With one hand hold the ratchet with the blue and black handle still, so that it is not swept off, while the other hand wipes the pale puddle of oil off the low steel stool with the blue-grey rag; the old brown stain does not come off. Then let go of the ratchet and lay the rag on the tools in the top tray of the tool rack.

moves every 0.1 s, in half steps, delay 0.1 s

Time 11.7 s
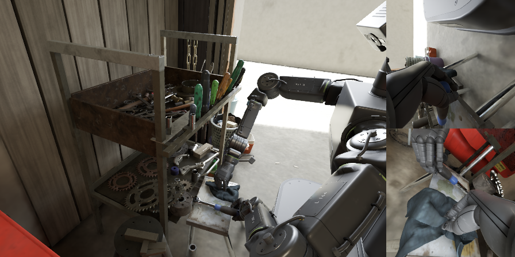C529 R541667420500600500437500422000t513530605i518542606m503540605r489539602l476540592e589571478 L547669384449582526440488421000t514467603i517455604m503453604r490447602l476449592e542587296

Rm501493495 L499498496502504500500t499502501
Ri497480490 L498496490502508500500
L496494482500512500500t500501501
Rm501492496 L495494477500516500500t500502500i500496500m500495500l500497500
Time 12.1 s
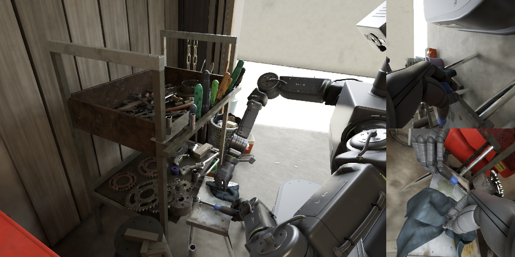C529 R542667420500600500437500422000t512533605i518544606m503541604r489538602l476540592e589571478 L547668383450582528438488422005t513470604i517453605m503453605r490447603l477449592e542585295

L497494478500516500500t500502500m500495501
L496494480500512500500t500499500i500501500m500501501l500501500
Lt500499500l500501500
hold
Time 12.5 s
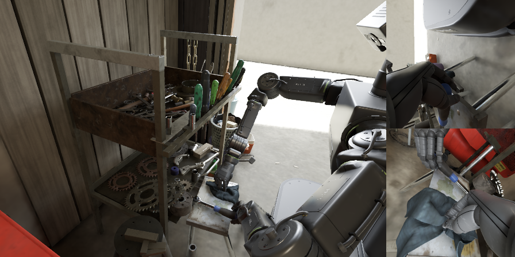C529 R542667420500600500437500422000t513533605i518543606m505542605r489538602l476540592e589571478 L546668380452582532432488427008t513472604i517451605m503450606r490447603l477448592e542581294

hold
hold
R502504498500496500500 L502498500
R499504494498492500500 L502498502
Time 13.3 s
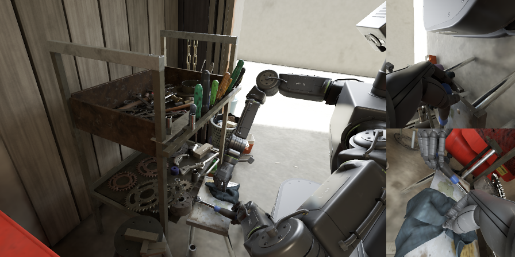C529 R540667418500600498443498418000t513533605i518543606m505542605r489538602l476540592e583564469 L546667380452582532432488428006t513471604i517453605m503453606r490446603l477448592e542581294

R491504477494462493500e485518468 Le498498502
R490506472494456493500e487528470
R490506472494454493500e487534468
R492506471492454493500e489538468
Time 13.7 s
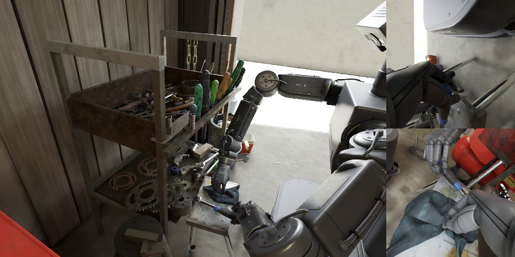C529 R539667414504600494461496408000t513533605i518543606m505542605r489538602l476540592e580567464 L546667380452582532432488428006t513471604i517453605m503453606r490446603l477448592e542581294

R492506471493458495500e489542468
R495506468493466495500e491538469
R498506464495474497500e492536471
R503506456e493530475
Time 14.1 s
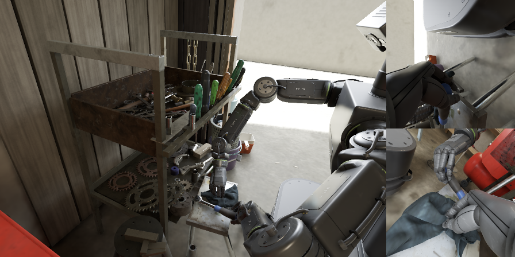C529 R537667410508599492481494402000t513533605i518543606m505542605r489538602l476540592e579571460 L546667380452582532432488428006t513471604i517453605m503453606r490446603l477448592e541581294

R506506452e496522480
R510506451e497518484
R514506452e497518488
R520506459e501512496
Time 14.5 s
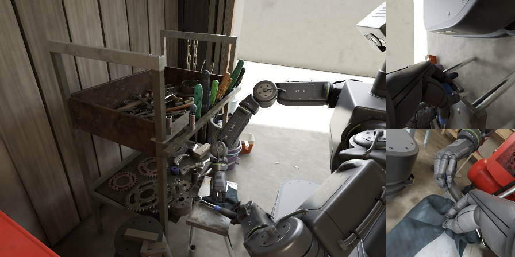C529 R537667402509599492487493401000t513533605i518543606m505542605r490538602l476540592e578573457 L546667380452582532432488428006t513472604i517453605m503453606r490446603l477448592e541581294

R525506466e500512498
R527506476e500508502
R527506482e504508507
R520506498e507508515
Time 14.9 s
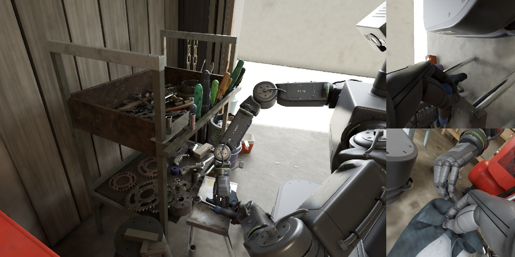C529 R541667396509599492487493401000t513533605i518543606m505542605r490538602l476540592e578574457 L546667380452582532432488428006t513472604i517453605m503453606r490446603l477448592e542581294

R517506513e509512521
R515506533e516516537
R514506548e520514545
R513506548e522512544
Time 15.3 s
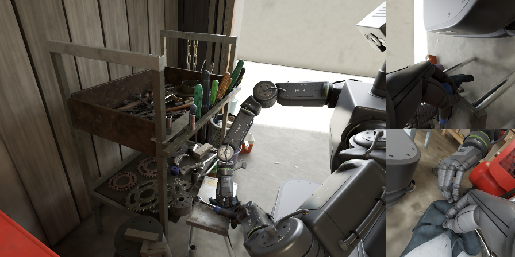C529 R543667398509599492487493401000t513534605i518544606m505542605r490538602l476540592e580575462 L546667380452582532432488428007t513472604i517453605m503453606r490446603l477448592e542581294

R510506539e517510533
R503506516e509514514
R495506495e499518494
R486506474e496526482
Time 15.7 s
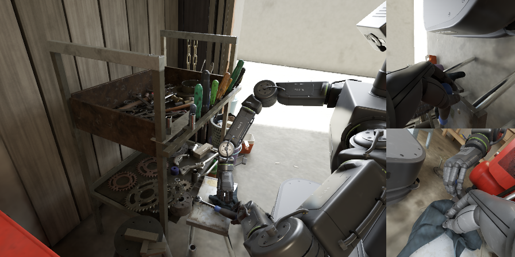C529 R544667403509599492487493401000t513533605i518544606m505542605r489538602l476540592e582576465 L546667380452582532432488428007t513472604i517453605m503453606r490446603l477448592e541581294

R481506461e492528471
R484506454e494530471
R491506459e494526475
R501506467e499522486
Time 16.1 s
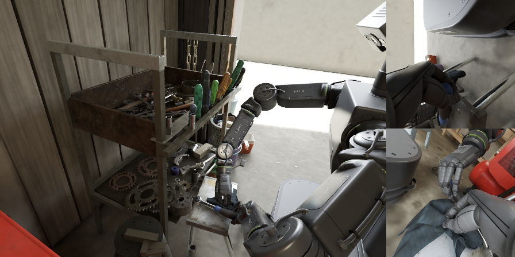C529 R541667398509599492487493401000t513533605i518544606m505542605r490538602l476540592e581579461 L546667380452582532432488428007t513472604i517453605m503453606r490446603l477448592e542581294

R510506479e501516496
hold
hold
R508506498500502500500
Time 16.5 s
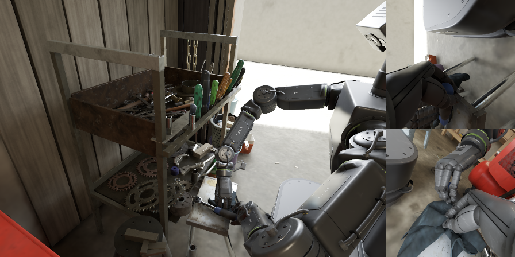C529 R541667395509599492487493401000t513533605i518544606m504541605r490538602l476540592e581580461 L546667380452582532432488428007t515473605i517453605m503453606r490447602l477448592e542581294

R508506507502506500500e506506511
R510506516502514502500e511502524
R512506528504522501500e513496532
R515506540505530503500e517484541
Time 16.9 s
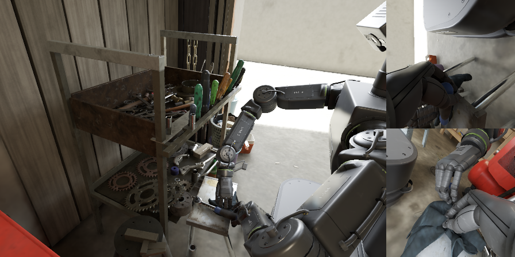C529 R542667396508599492482494402000t513534605i518544606m505542605r490538602l476540592e582580464 L546667380452582532432488428007t514472605i517453605m503452606r490447603l477448592e542581294

R517506550507534503500
R518506553507538505500
R516506556507540505500
R517506558507542505500
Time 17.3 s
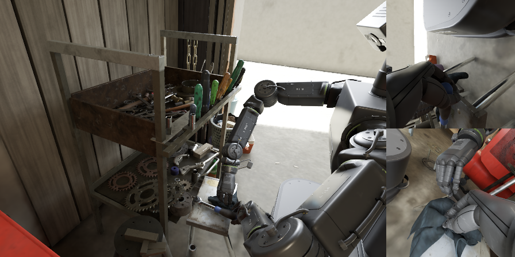C529 R544667402505600494467496406000t513534605i518544606m505542605r489538602l476540592e584575469 L546667380452582532432488428007t514472605i517453605m503452606r489447603l477448592e542581294

R516506556507542505500
R517506552507538503500
R514506544507532503500e497466497
R512506534506522501500e503480505
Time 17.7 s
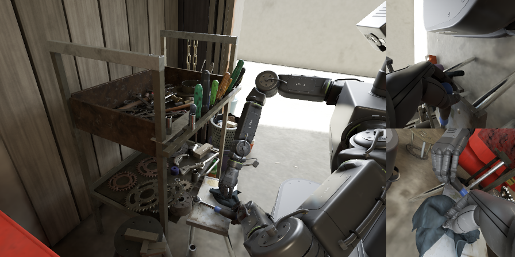C529 R546667412501600497444498417000t513534605i518544606m505542605r489538602l476540592e583564469 L546667380452582532432488428007t514472605i517453605m503452606r489446603l477448592e542581294

R507506525506516501500e503494505
R505506515e503498505
R504506509e500500500
hold
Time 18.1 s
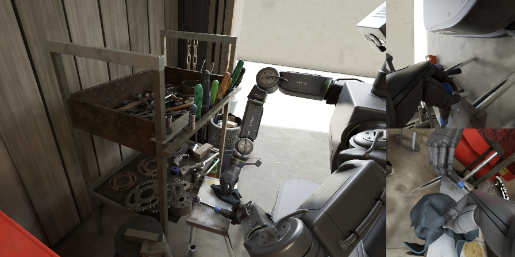C529 R547667415500600500437500422000t513533605i518544606m505542605r489538602l476540592e583563470 L546667380452582532432488428007t514472605i517453605m503452606r489447603l477448592e542581294

hold
hold
hold
hold
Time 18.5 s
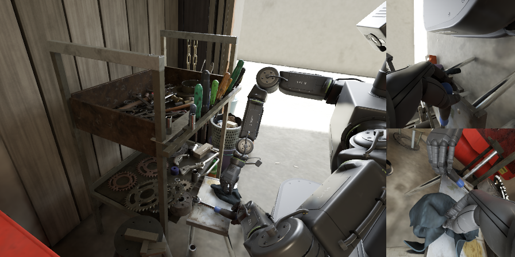C529 R547667415500600500437500422000t513533605i518544606m505542605r489538602l476540592e583562470 L546667380452582532432488428007t514472604i517453605m503452606r489447603l477448592e542581294

hold
hold
hold
R500506498500498500500 L502496502
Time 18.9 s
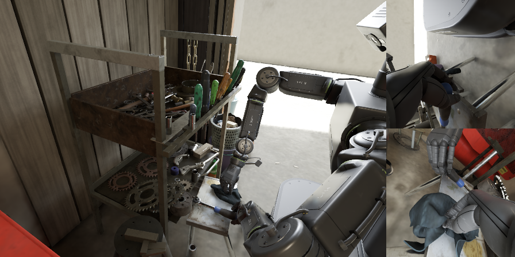C529 R547667415500600500437500422000t513533605i518544606m505542605r489538602l476540592e583562470 L546667380452582532432488428006t514472604i517453605m503452606r489447603l477448592e542581294

R494506491498494498500 L503492503
R484506481496488499500 L503490505t499501500i500495500m500495500l500498500
R476506473493482497500 L503490505
R472506465493478497500
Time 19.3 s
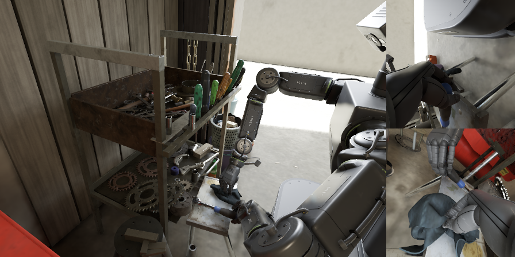C529 R546667414501600499440499420000t513533605i518543606m505542605r489538602l476540592e583565470 L547666381452582532432488428009t514472604i517451605m503450606r490447603l477447592e541580294

R472506463493478497500
R474506463493482497500
R478506464
R481506467
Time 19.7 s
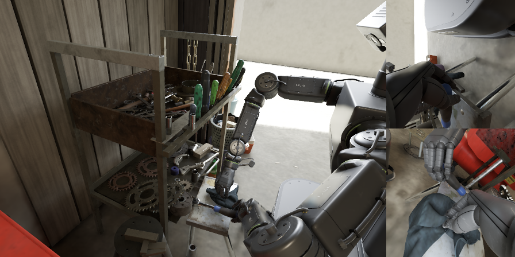C529 R541667408503600495450497413000t513533605i518544606m505542605r489538602l476540592e582569467 L547666381452582532432488428012t514473605i517448605m503448606r490447603l476446592e541580294

R483506467498498500500
R485506468
R487506470
R488506472
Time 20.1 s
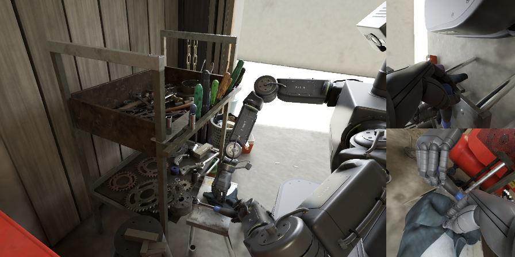C529 R538667403503600494451497413000t513533605i518544606m505542605r489538602l476540592e581570464 L547666381452582532432488428012t514473605i517448605m503448606r490447603l476446592e541580294

R491506475500500500500
hold
hold
hold
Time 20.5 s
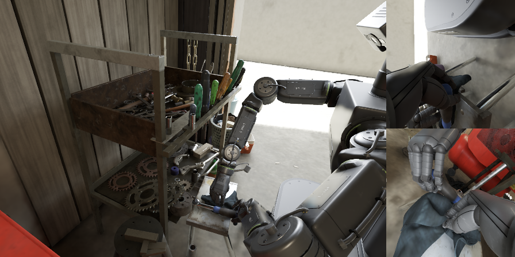C529 R536667399503600495451497413000t513533605i518544606m505542605r489538602l476540592e579571460 L547666381452582532432488428012t514473605i517448605m503448606r490447603l476446592e541580294

hold
hold
R509506492500498500500
R517506486500496500500
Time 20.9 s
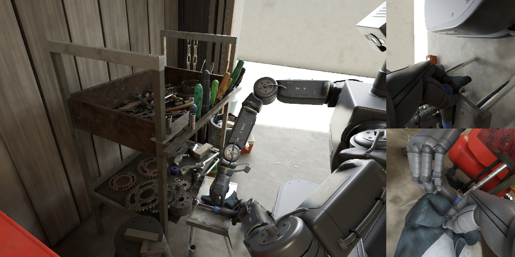C529 R536667399503600495451497413000t513533605i518544606m505542605r489538602l476540592e579571460 L547666381452582532432488428012t514473605i517448605m503448606r490447603l476446592e541580294

R526506480500494500500
R529506481500494500500
R516506488e503512503
R500506498e506518509
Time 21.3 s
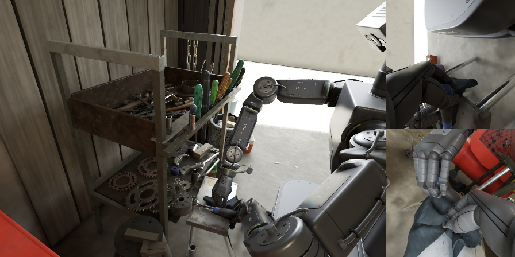C529 R539667397503600495454497412000t513533605i518544606m505542605r489538602l476540592e578570459 L547666381452582532432488428012t514473605i517448605m503448606r490447603l476446592e541580294

R483506506
R472506510
R468506511
R474506512
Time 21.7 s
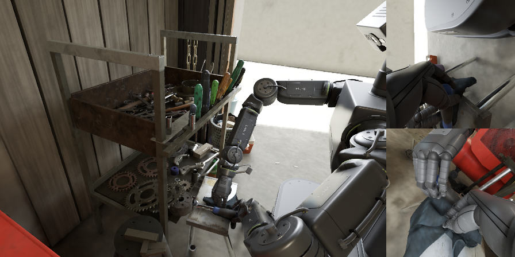C529 R537667397503600495454497411000t513533605i518544606m505542605r489538602l476540592e579572460 L547666381452582532432488428012t514473605i517448605m503448606r490447603l476446592e541580294

R489506506e506522507
R506506499e506516509
R519506492
R530506487
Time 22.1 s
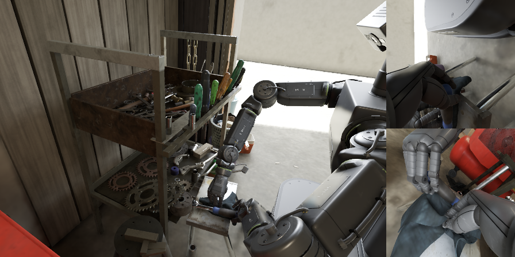C529 R535667398503600495454497411000t513533605i518544606m505542605r489538602l476540592e580575461 L547666381452582532432488428013t514473605i517448605m503448606r490447603l476446592e541580294

R532506485
R528506488
R514506499
R502506510
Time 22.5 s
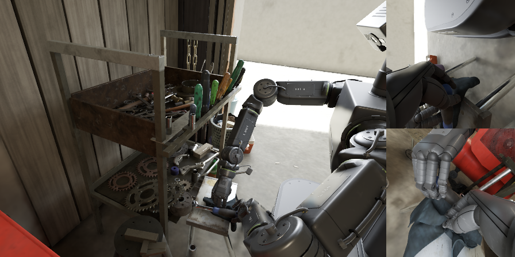C529 R538667396503600495454497411000t513533605i518544606m505542605r489538602l476540592e579572460 L547666381452582532432488428013t514473605i517448605m503448606r490447603l476446592e541580294

R492506520e513528524
R487506523e516532527
R490506521e513528522
Re506516509
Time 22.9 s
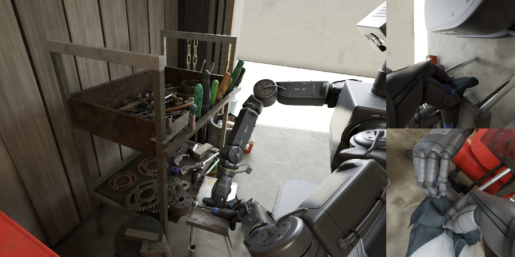C529 R537667398503600495454497411000t513534605i518544606m505542605r489538602l476540592e581575463 L547666381452582532432488428013t514473605i517448605m503448606r490447603l476446592e541580294

hold
hold
hold
hold
